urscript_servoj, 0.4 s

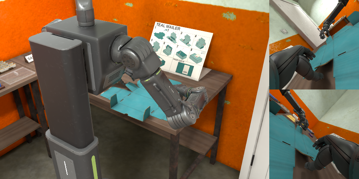R joints 11 31 -20 79 104 -54 -86, 492 -150 42, 22 49 -84, 34 77 54, 53, tips 13 6 104, 18 72 105, 4 72 105, -10 73 102, -23 75 92. L joints 11 31 -19 78 105 -55 -87, 493 159 42, 22 -50 -84, -34 77 -54, 54, tips 13 -6 104, 17 -73 105, 4 -73 105, -10 -73 102, -23 -74 92. Torso joints 766. Base. Camera -688 -763 879, 69 51 -51, 58 -81 -3
servoj([0.1929, 0.5367, -0.3572, 1.3858, 1.8177, -0.9352, -1.4996]) # right
rq_move(86) # right
set_thumb([0.013, 0.006, 0.104]) # right
set_index([0.018, 0.072, 0.105]) # right
set_middle([0.004, 0.072, 0.105]) # right
set_ring([-0.010, 0.073, 0.102]) # right
set_little([-0.023, 0.075, 0.092]) # right
servoj([0.1947, 0.5405, -0.3369, 1.3639, 1.8329, -0.9639, -1.5231]) # left
rq_move(84) # left
set_thumb([0.013, -0.006, 0.104]) # left
set_index([0.017, -0.073, 0.105]) # left
set_middle([0.004, -0.073, 0.105]) # left
set_ring([-0.010, -0.073, 0.102]) # left
set_little([-0.023, -0.074, 0.092]) # left
set_torso([0.766])
set_base([0.000, 0.000, 0.0000])

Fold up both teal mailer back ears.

servoj([0.1939, 0.5225, -0.4083, 1.4916, 1.7317, -0.8620, -1.3724]) # right
rq_move(85) # right
set_thumb([0.013, 0.007, 0.104]) # right
set_middle([0.004, 0.073, 0.105]) # right
set_little([-0.023, 0.076, 0.091]) # right
servoj([0.1913, 0.5256, -0.3871, 1.4769, 1.7489, -0.8864, -1.3965]) # left
rq_move(85) # left
set_thumb([0.012, -0.006, 0.104]) # left
set_little([-0.023, -0.075, 0.091]) # left
set_base([0.000, 0.000, 0.0001])
